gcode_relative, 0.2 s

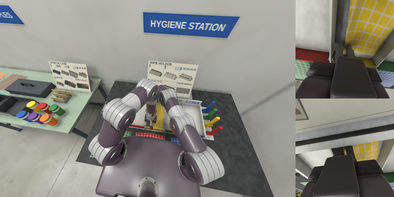R 543 45 26, 0 -1 -100, 1 -100 1, 14. L 344 41 26, 0 1 -100, 0 -100 -1, 14. Base. Camera 15 12 866, 57 9 -82, 16 -99 0

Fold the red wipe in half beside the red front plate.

T1 G91 G1 X-0.1 Y1.7 Z5.5
T2 G91 G1 X-0.4 Y1.5 Z5.9 A-0.1 B0.1 C0.0 S14.4
